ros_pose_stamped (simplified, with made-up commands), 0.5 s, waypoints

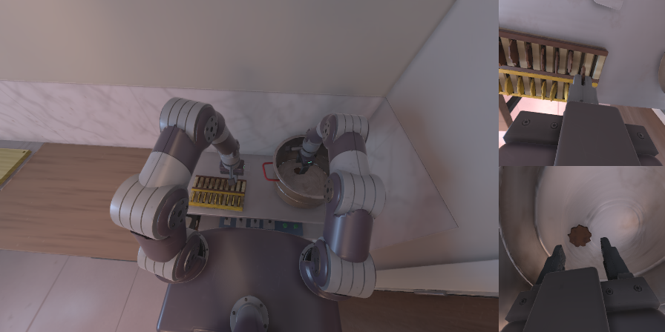R 531 -212 857, 0 2 -100, -98 -21 -1, 59. L 402 107 912, 0 -2 -100, -3 -100 2, 4. Base. Camera 15 5 1615, 55 5 -84, 9 -100 0
right_pose: {position: {x: 0.5308, y: -0.2119, z: 0.8573}, orientation: {x: -0.778, y: 0.628, z: 0.005, w: 0.008}}
right_gripper: {position: 0.0593}
left_pose: {position: {x: 0.4021, y: 0.1068, z: 0.9117}, orientation: {x: 1.000, y: -0.014, z: 0.002, w: 0.010}}
left_gripper: {position: 0.0037}
base: {forward: 0.0000, left: 0.0000, turn_left: 0.000}

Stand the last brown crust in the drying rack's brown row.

right_pose: {position: {x: 0.5311, y: -0.2132, z: 0.8537}, orientation: {x: -0.778, y: 0.628, z: 0.002, w: 0.005}}
right_gripper: {position: 0.0594}
left_pose: {position: {x: 0.4006, y: 0.1074, z: 0.9065}, orientation: {x: 1.000, y: -0.014, z: 0.004, w: 0.006}}
left_gripper: {position: 0.0000}
base: {forward: 0.0002, left: 0.0002, turn_left: 0.000}
